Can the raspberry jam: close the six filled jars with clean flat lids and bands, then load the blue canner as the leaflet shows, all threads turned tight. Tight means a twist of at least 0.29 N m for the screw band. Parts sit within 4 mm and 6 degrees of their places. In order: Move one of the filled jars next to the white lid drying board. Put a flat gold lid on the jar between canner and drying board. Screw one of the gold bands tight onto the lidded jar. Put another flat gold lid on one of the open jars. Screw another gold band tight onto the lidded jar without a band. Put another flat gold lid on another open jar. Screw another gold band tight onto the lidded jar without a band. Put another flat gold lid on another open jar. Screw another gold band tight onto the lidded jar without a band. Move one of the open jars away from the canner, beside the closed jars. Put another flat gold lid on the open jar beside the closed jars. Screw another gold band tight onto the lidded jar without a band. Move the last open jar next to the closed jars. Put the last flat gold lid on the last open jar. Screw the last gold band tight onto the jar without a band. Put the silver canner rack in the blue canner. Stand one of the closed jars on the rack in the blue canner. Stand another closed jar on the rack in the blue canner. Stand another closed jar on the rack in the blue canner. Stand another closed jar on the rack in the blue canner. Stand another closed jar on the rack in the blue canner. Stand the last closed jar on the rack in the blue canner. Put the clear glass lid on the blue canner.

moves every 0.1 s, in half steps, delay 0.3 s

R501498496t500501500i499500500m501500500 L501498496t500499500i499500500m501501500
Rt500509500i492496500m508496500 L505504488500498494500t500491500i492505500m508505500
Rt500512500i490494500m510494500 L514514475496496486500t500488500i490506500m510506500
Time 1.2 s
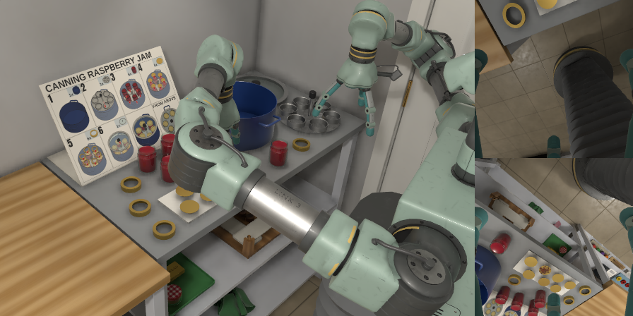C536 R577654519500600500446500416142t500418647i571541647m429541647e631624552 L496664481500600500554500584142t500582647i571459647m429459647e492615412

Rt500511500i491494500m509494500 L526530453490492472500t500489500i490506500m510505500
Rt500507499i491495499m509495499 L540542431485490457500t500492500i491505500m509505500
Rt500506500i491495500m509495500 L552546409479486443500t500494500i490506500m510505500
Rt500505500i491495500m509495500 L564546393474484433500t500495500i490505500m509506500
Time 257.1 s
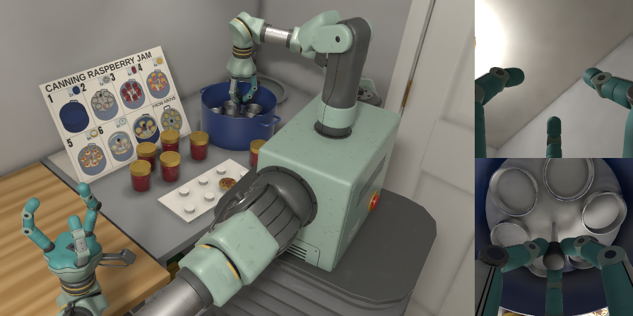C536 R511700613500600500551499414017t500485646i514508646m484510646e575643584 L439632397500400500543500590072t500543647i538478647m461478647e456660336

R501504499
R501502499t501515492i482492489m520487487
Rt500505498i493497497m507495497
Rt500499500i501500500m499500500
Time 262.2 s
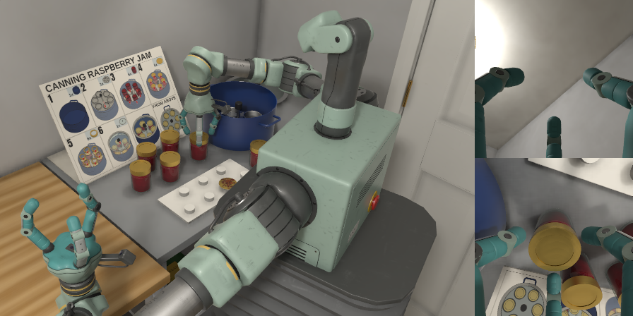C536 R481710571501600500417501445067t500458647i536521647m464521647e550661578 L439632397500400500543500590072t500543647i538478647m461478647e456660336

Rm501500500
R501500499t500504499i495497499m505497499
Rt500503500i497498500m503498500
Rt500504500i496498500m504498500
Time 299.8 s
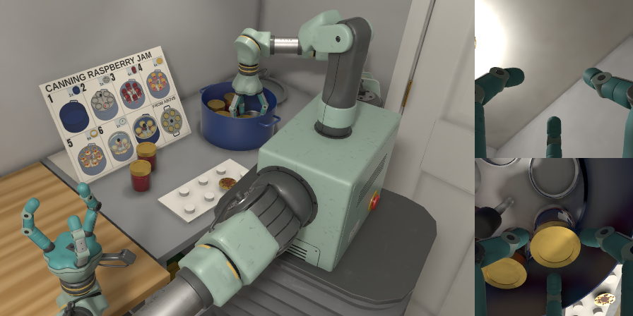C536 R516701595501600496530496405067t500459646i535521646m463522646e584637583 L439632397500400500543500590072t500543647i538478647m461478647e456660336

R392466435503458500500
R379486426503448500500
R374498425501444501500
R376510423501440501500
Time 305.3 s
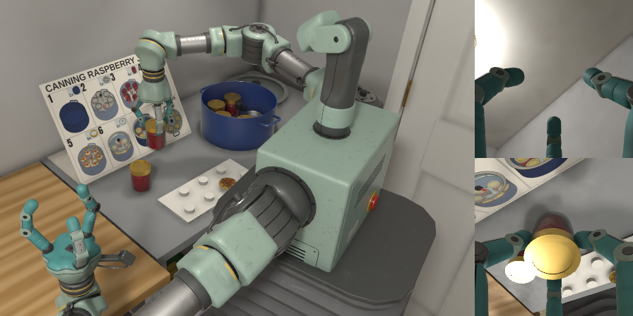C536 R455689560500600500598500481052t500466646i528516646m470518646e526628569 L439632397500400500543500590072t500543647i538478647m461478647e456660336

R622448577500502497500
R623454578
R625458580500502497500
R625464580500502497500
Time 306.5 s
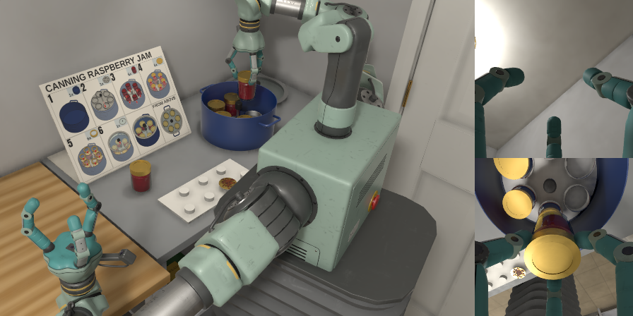C536 R521673603503600499597497478052t500466646i528516646m470518646e585621582 L439632397500400500543500590072t500543647i538478647m461478647e456660336

R515602508
R503606500
R501590496
R501564496
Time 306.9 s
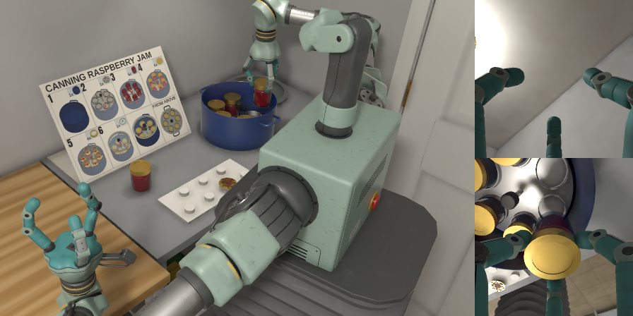C536 R529687609504600499597495478052t500466646i528516646m470518646e591628582 L439632397500400500543500590072t500543647i538478647m461478647e456660336

R503532497
hold
hold
hold
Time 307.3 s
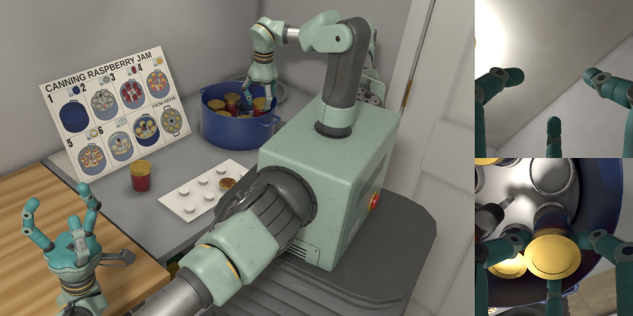C536 R529700609505600499597495478052t500466646i528516646m470518646e591633582 L439632397500400500543500590072t500543647i538478647m461478647e456660336

hold
hold
R500494497
R498494496
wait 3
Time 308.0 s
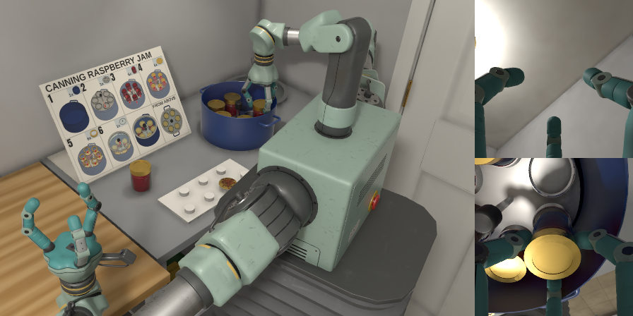C536 R529701609504600499597496478052t500466646i528516646m470518646e591634582 L439632397500400500543500590072t500543647i538478647m461478647e456660336

hold
R501500499
R503504497
R503508497
R501508496
R500510497
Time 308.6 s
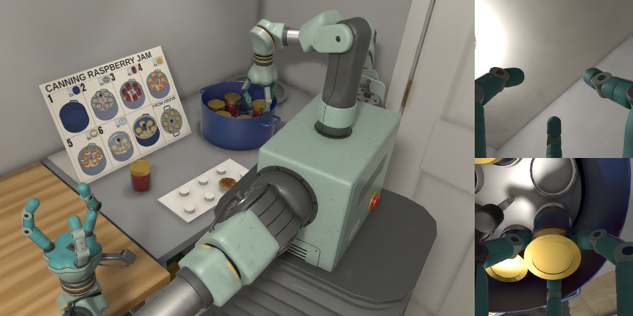C536 R529701609504600499597496478052t500466646i528516646m470518646e591634582 L439632397500400500543500590072t500543647i538478647m461478647e456660336

R500510497
R501508499
R501508499
R501508499
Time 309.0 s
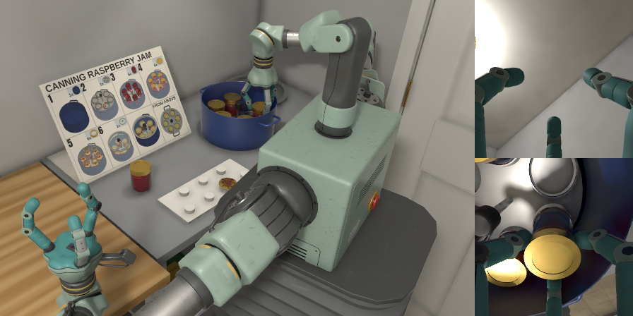C536 R529704608504600499597495478052t500466646i528516646m470518646e591635582 L439632397500400500543500590072t500543647i538478647m461478647e456660336

R501508499
R503508497
R503508497t500514496i484490494m517490494
Rt500505499i494497499m506497499
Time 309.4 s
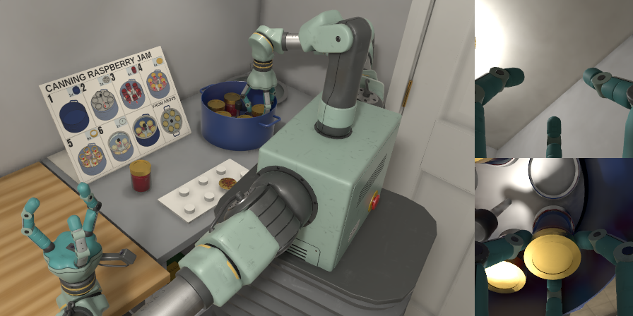C536 R529707609504600499597495478052t500466646i528516646m470518646e591635582 L439632397500400500543500590072t500543647i538478647m461478647e456660336

R501500499t500499500i501500500m499500500
Rt500498500i502501500m498501500
Rt500498500
hold
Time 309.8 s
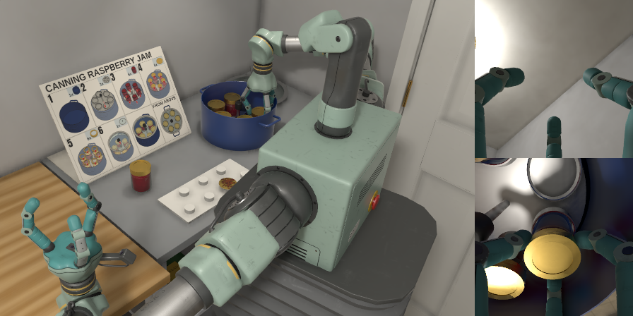C536 R529708609504600499597495478054t500465647i528517647m469519647e590636582 L439632397500400500543500590072t500543647i538478647m461478647e456660336

hold
hold
R503478497i500500499m499501499
R501456496t500497500i503502499m496503499
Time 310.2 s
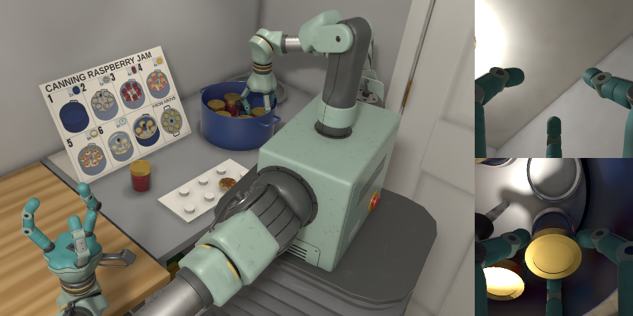C536 R529709609504600499597495478057t500463647i530518647m468519647e590636582 L439632397500400500543500590072t500543647i538478647m461478647e456660336

R494434489t500496500i506504500m494504500
R479426478t500496500i506503500
R451430453501498501500i503501500m497501500
R421442426501496501500i501500500m501499500
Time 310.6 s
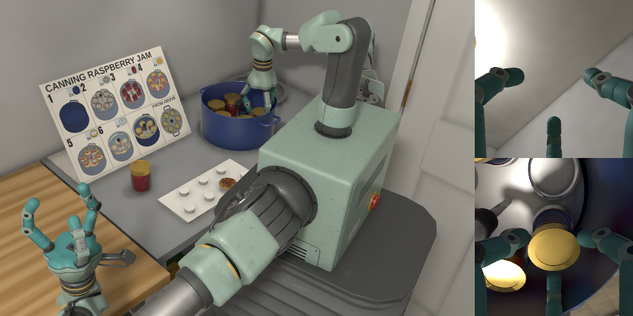C536 R529703608504600499597496478064t500460647i533520646m465521646e591634582 L439632397500400500543500590072t500543647i538478647m461478647e456660336

R400458405500494500500e420472506
R388472394500492500500e402476504
R384484390499492501500e391478499
R384494387500490503500e382488493
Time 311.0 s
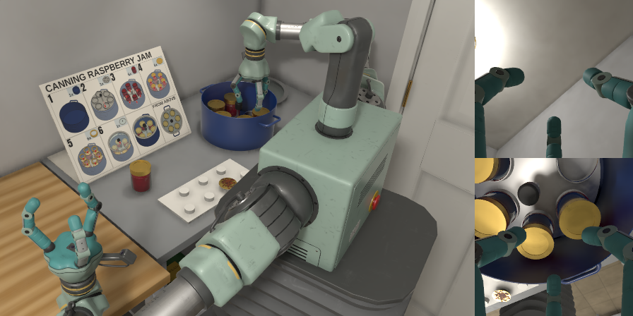C536 R516692597504600500598496480068t500458647i536521646m463522646e583630583 L439632397500400500543500590072t500543647i538478647m461478647e456660336

R385502389500490503500
R385506389500490503500
R385510389500492503500
R384512390499492504500
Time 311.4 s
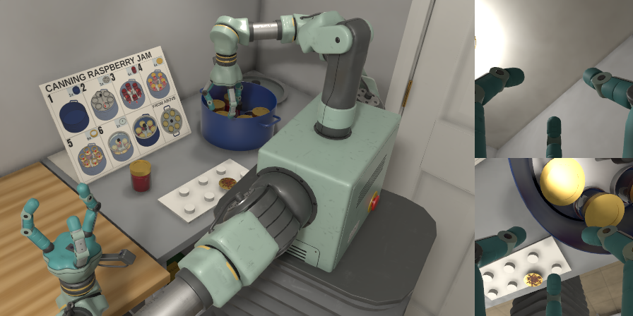C536 R497691580503600500599497485068t500458647i536521646m463521646e569627583 L439632397500400500543500590072t500543647i538478647m461478647e456660336

R385516391499492504500
R385520391499490504500
R387524390500490503500
R390526393500492503500
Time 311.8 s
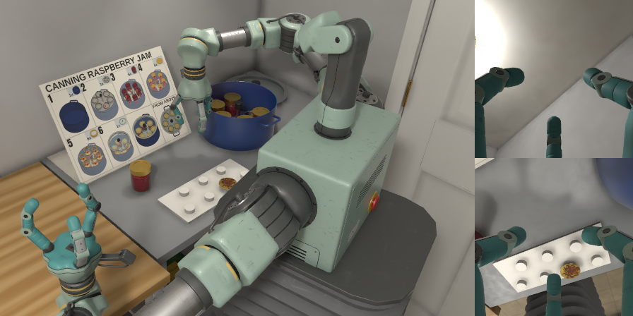C536 R473693558502600500600498491068t500458647i536521646m463521646e540628576 L439632397500400500543500590072t500543647i538478647m461478647e456660336

R397528402500494503500
R412532415
R439530440500496503500
R464526462
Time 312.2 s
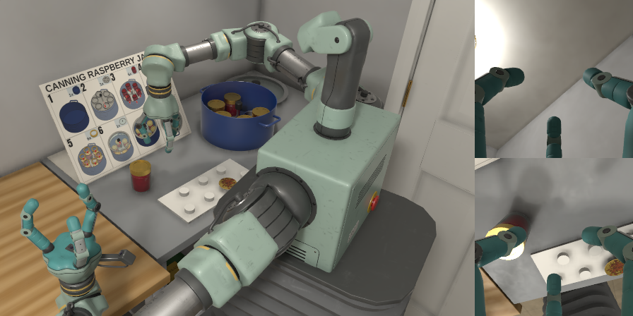C536 R454698541501600500600499495068t500458647i536521646m463521646e522630567 L439632397500400500543500590072t500543647i538478647m461478647e456660336

R485514484
hold
hold
hold
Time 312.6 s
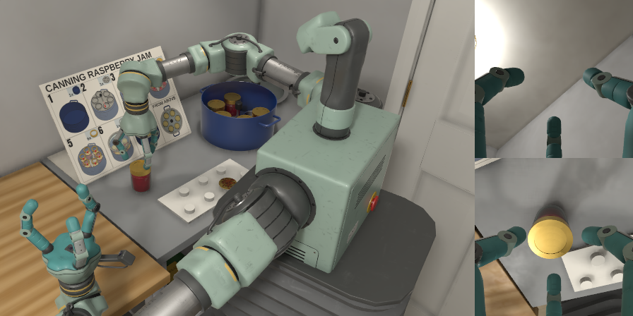C536 R443703530501600501600499498068t500458647i536521646m463521646e508635555 L439632397500400500543500590072t500543647i538478647m461478647e456660336

hold
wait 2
R504498504
hold
hold
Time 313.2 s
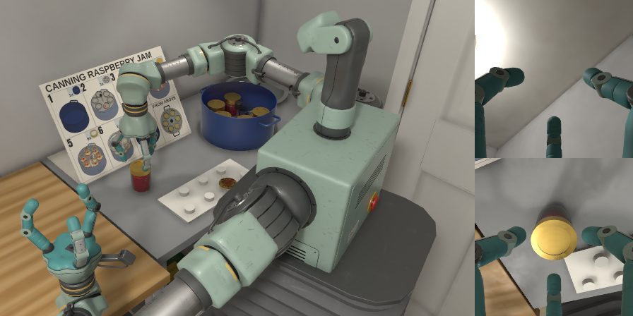C536 R443704530500600500600500498068t500458647i536521646m463521646e508635555 L439632397500400500543500590072t500543647i538478647m461478647e456660336

hold
R504504501
R504510501
R504522501
R503528500
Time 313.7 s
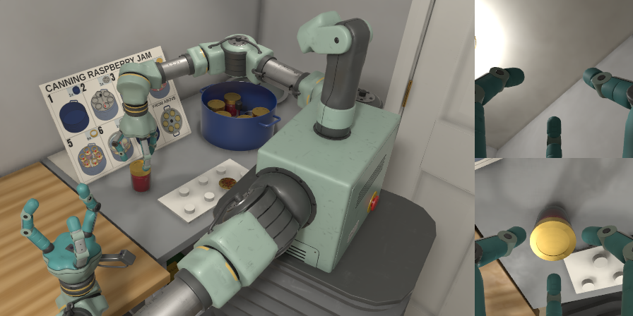C536 R443704530500600500600500498068t500458647i536521646m463521646e508635555 L439632397500400500543500590072t500543647i538478647m461478647e456660336

R503530500
R503524500
R503516500
R503508500
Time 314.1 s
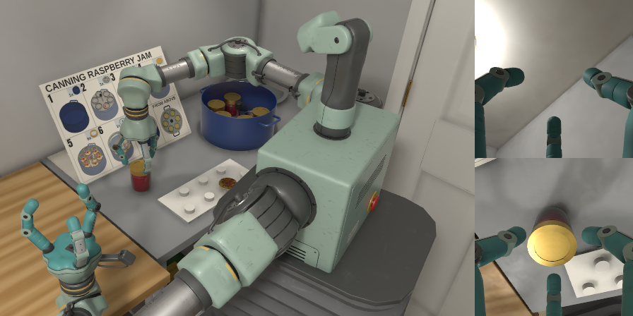C536 R443707530500600500600500498068t500458647i536521646m463521646e508638555 L439632397500400500543500590072t500543647i538478647m461478647e456660336

R503504500
R504502501
Rt500504499i495497499m505497499
Rt500503500i497498500m503498500
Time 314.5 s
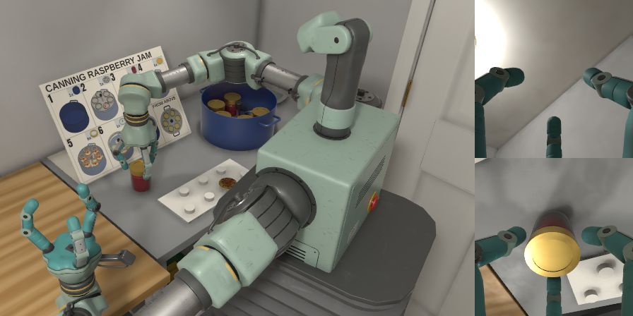C536 R443711530500600501600500498068t500458647i536521646m463521646e508640555 L439632397500400500543500590072t500543647i538478647m461478647e456660336

R503498500t500505500i496498500m504498500
Rt500504501i497498501m503498501
Rt500505500i497498500m503498500
Rt500499500i496498500m504498500
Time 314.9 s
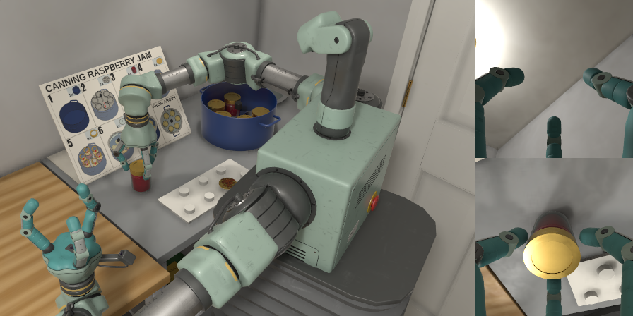C536 R443712530500600501600500498061t500461646i533519646m467519646e508640555 L439632397500400500543500590072t500543647i538478647m461478647e456660336

Ri496498500m500499500
Rt500502500i499500500m501499500
Rt500510498i492495498m509495498
R503494500t500517496i483490494m518490494
R503478500t500520493i478487490m523487490
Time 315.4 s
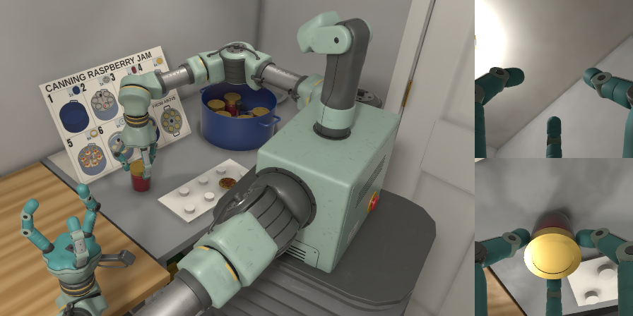C536 R443712530500600501600500498056t500463647i530517647m469518647e508640555 L439632397500400500543500590072t500543647i538478647m461478647e456660336

R504454501500498500500
R504424504t500518494m521487491
R512404511500496500500
R532398534500492500500
R554404559500486500500
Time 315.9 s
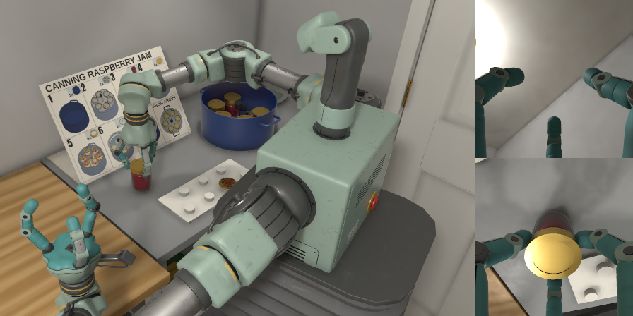C536 R443708530500600500600500498052t500466646i529517646m471518646e508636556 L439632397500400500543500590072t500543647i538478647m461478647e456660336

R575416587499482499500
R588428603499478499500
R597440614500474497500
R598450615500472497500
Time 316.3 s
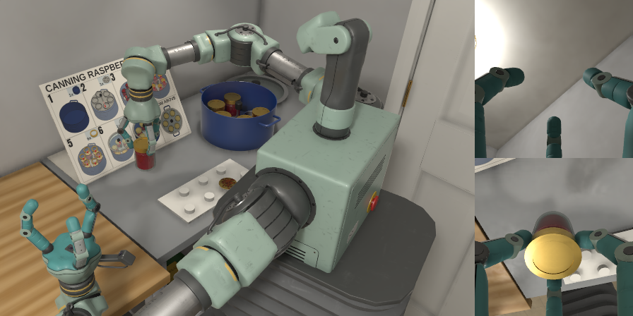C536 R447693535500600501600500503052t500466646i528517646m471518646e514627560 L439632396500400500543500590072t500543647i538478647m461478647e456660336

R600456617500470497500
R600462617501468499500
R601466618501466499500
R601470618500466497500
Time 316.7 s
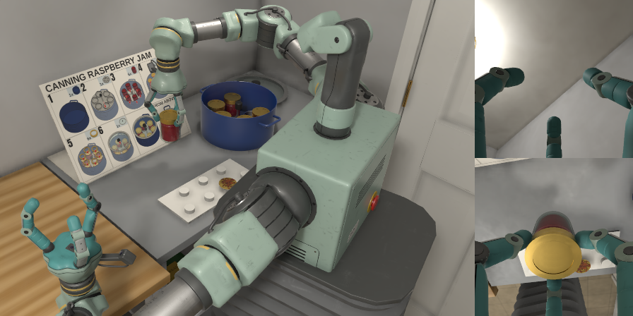C536 R466681557501600500598499520052t500466646i528517646m471518646e537618573 L439632397500400500543500590072t500543647i538478647m461478647e456660336

R603476619500466497500
R603480619503466497500
R603484619503466497500
R601488618501468499500
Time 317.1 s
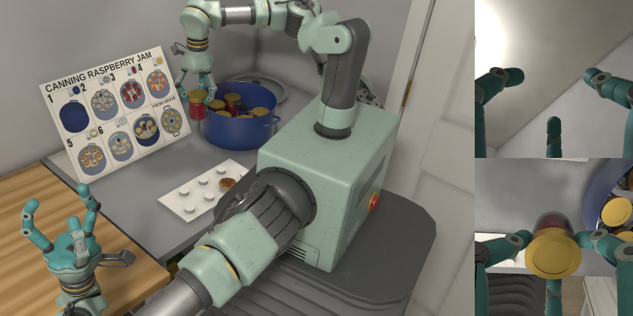C536 R484675579502600501592498540052t500466646i528517646m471518646e556615579 L439632397500400500543500590072t500543647i538478647m461478647e456660336

R601494618501470499500
R601504618501472499500
R598516615503474497500
R592528607503478497500
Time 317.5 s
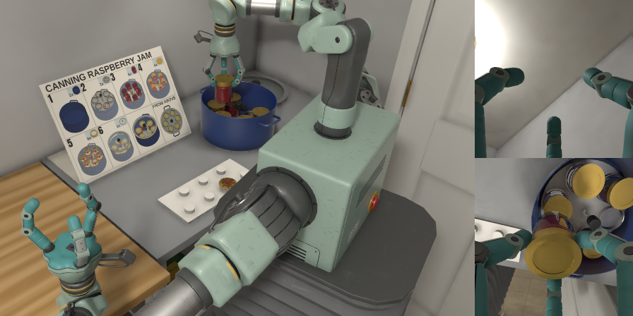C536 R500673598502600501583497556052t500466646i528517646m471518646e567615580 L439632397500400500543500590072t500543647i538478647m461478647e456660336

R572548584501482499500
R550566555501488499500
R525590526
R509600508
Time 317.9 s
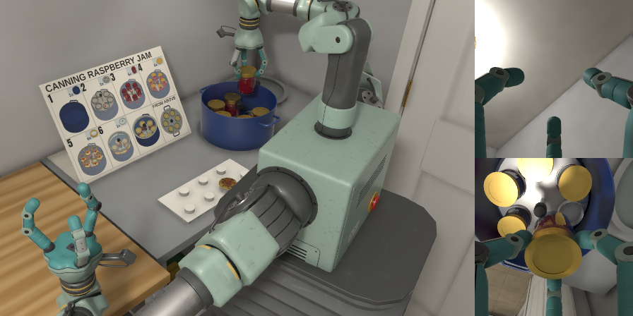C536 R517677619503600502573496569052t500466646i528517646m471518646e577618581 L439632397500400500543500590072t500543647i538478647m461478647e456660336

R501590499501498501500
R503566497
R503534497i478488491m522488491
hold
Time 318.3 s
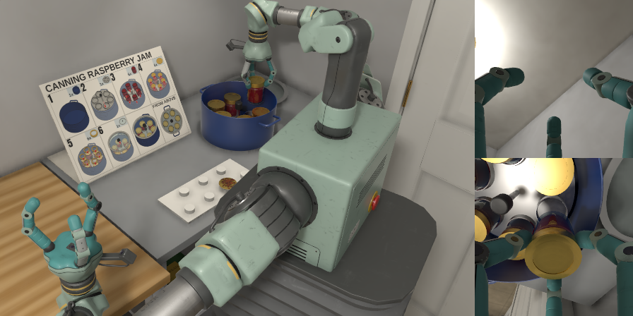C536 R524694627504600503569495572052t500466646i528517646m471518646e578628583 L439632397500400500543500590072t500543647i538478647m461478647e456660336

hold
hold
hold
hold
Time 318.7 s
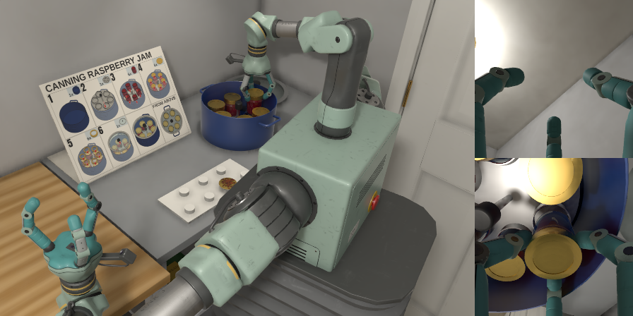C536 R524702627503600503568496573052t500466646i528517646m471518646e578630583 L439632397500400500543500590072t500543647i538478647m461478647e456660336

R501496496
R500494494
R500494494
hold
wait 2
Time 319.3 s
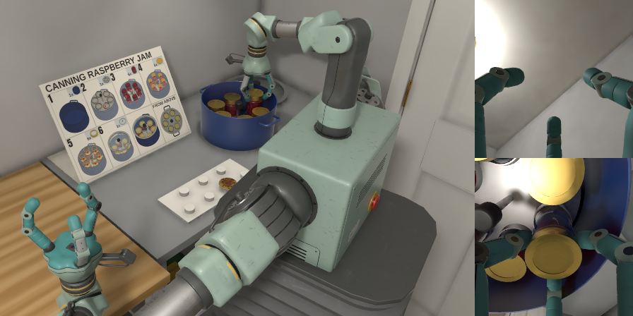C536 R524702626503600503568496573052t500466646i528517646m471518646e579630583 L439632397500400500543500590072t500543647i538478647m461478647e456660336

R500498497
R500502497
R500506497
R500506497
R500508497
R501508499
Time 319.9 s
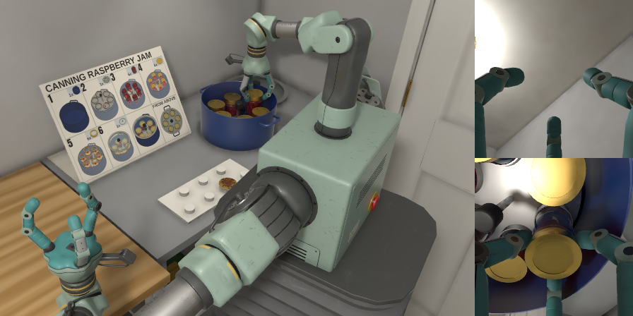C536 R523702626503600503568496573052t500466646i528517646m471518646e578631583 L439632397500400500543500590072t500543647i538478647m461478647e456660336

R501508499
R503508497
R501508496
R503508497
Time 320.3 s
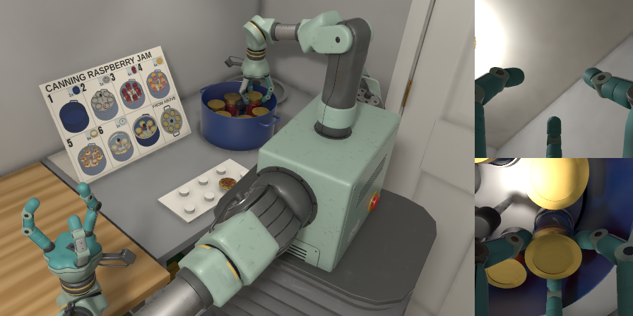C536 R523704626503600503568496573052t500466646i528517646m471518646e578631583 L439632397500400500543500590072t500543647i538478647m461478647e456660336

R501506499
R501506499
R500506497t500509497i489494496m512494496
Rt500499500i499500500m501500500
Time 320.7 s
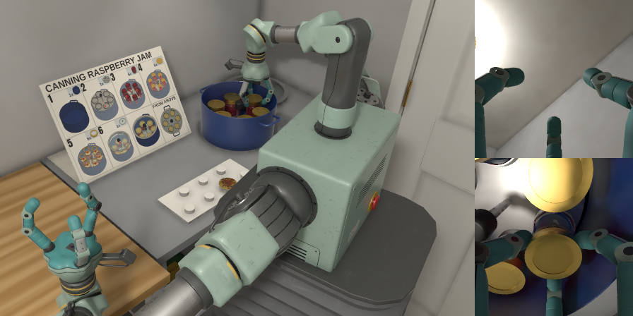C536 R523707626503600503568496573052t500466646i528517646m471518646e578633584 L439632397500400500543500590072t500543647i538478647m461478647e456660336

Rt500499500i501501500m499501500
Rt500498500i502501500m498501500
Rt500498500
hold
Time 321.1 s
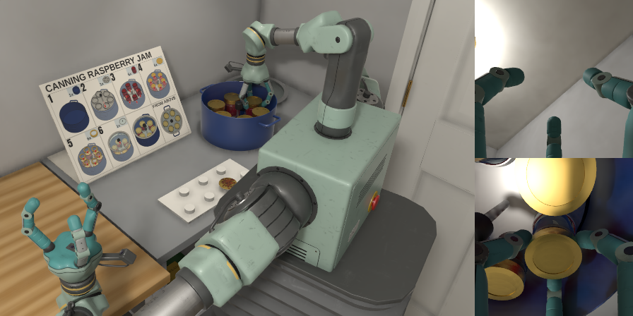C536 R523709626503600503568496573054t500465646i529518646m470518646e577633584 L439632397500400500543500590072t500543647i538478647m461478647e456660336

hold
hold
R503476497
R503452497
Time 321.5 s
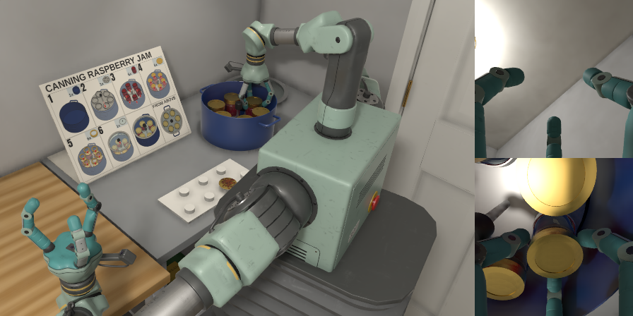C536 R523708626503600503568496573059t500462647i531519647m468519647e577633584 L439632397500400500543500590072t500543647i538478647m461478647e456660336

R504416496499500501500
R507392490497500503500
R510390480495500503500i501500500
R514408470495500503500
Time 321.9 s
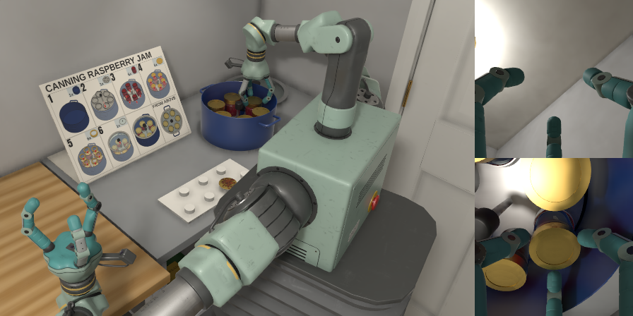C536 R523704626503600503568496573059t500462647i531519647m468519646e578632584 L439632397500400500543500590072t500543647i538478647m461478647e456660336

R515442465m499500500
R512468468i501500500
R509486478
hold
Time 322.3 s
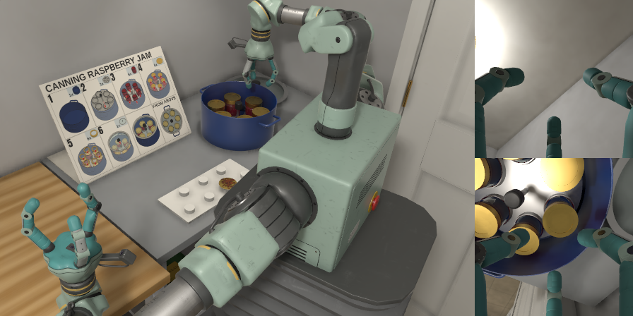C536 R525686622500600501568499573059t500462647i532519646m468519646e582625582 L439632397500400500543500590072t500543647i538478647m461478647e456660336

hold
hold
R501498499499500501500 B500499501
B498494508
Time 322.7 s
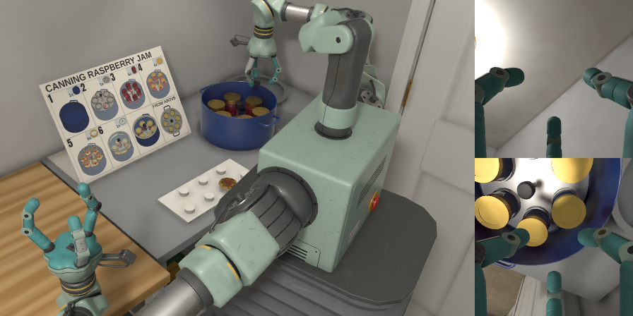C536 R526683619501600500568499573060t500462647i533519646m467519646e586624582 L439632397500400500543500590072t500543647i538478647m461478647e456660336

B494483521
B490471536
B487460549
B484451560
B483444567
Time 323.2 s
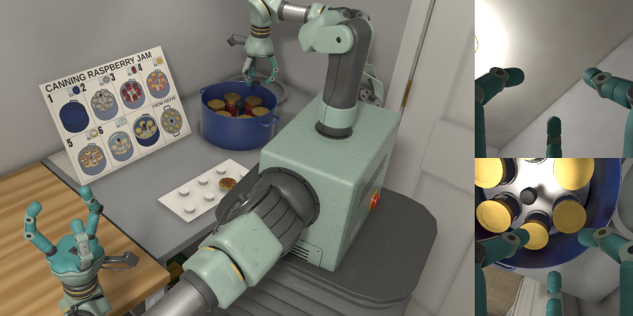C536 R522683620500600500566500575060t500462647i533519646m467519646e585624585 L442632395500400499540499592072t500543647i538478647m461478647e461660335

B482441571
B482441572
B483444570
R500496497 B485449563
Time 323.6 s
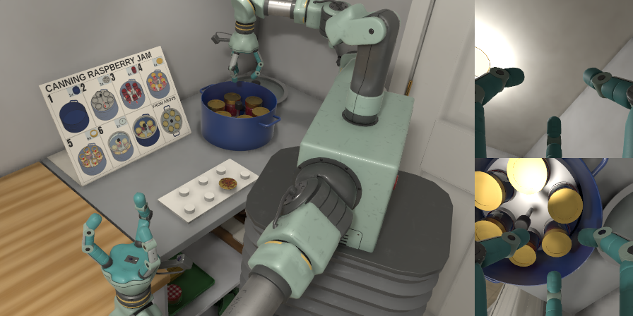C536 R507683628500600500550500586060t500462647i533519646m467519646e572624607 L473631392500400500521500598072t500543647i538478647m461478647e507660337

B487457553
B489466541
B493478528
B497490513
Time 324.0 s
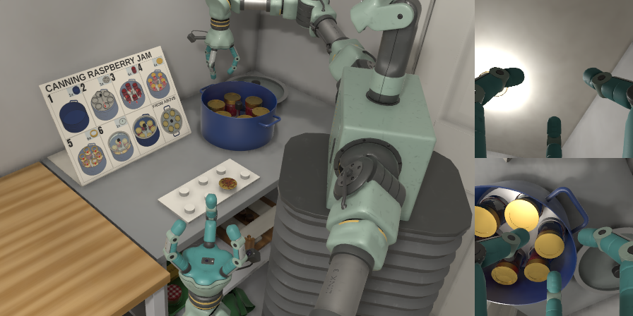C536 R488684632500600499532501595060t500462647i533519646m467519646e556624623 L501631394500400500502500600072t500543647i538478647m461478647e544660345

hold
hold
hold
hold
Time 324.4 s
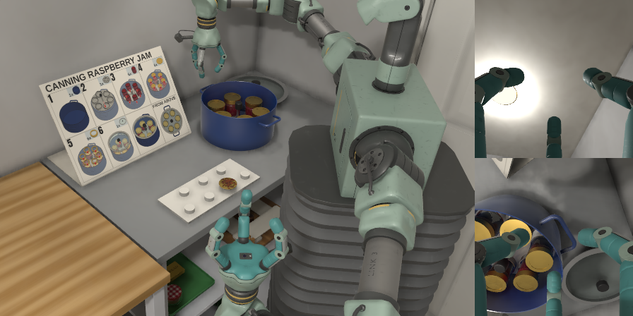C536 R481684632500600499525500597060t500462647i533519646m467519646e551624627 L511631396500400500495500600072t500543647i538478647m461478647e554660349

hold
hold
hold
hold
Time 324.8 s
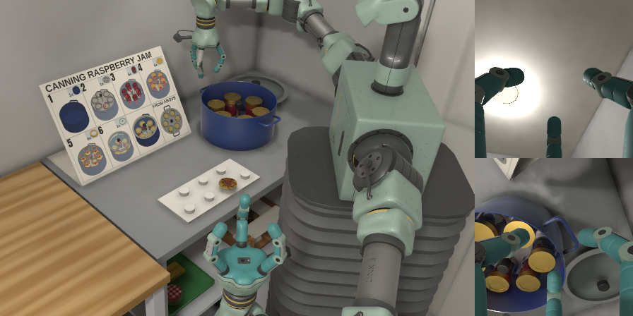C536 R481683631500600500525500597060t500462647i533519646m467519646e552624627 L511632395500400500495500600072t500543647i538478647m461478647e554660349

hold
hold
hold
R503488500t500503500i497498500m502498500
